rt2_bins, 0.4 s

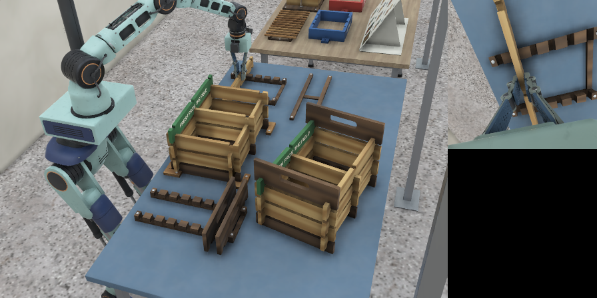R 358 575 852, 1 0 -100, 100 1 1, 11. Base. Camera 1044 -1219 1944, -32 72 -61, 93 35 -7

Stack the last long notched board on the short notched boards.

0 128 128 138 128 128 128 255 128 128 128
